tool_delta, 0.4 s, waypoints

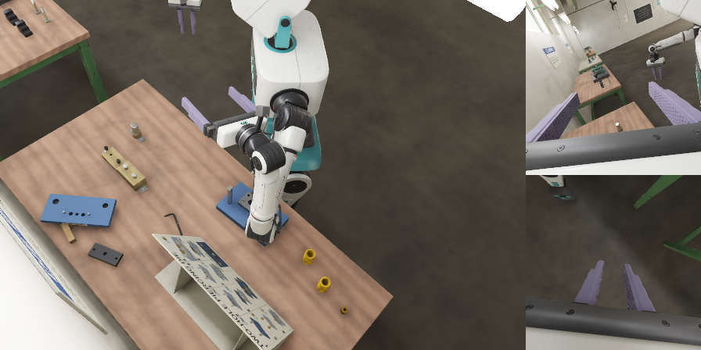R -240 1185 1489, 1 100 -1, -100 1 8, 35. L -79 793 735, -57 15 81, 81 22 54, 128. Base. Camera 1283, 6 84 54, 100 -7 0

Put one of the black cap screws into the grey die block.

R500500500500500500500 L500500499500500500500 B500500644
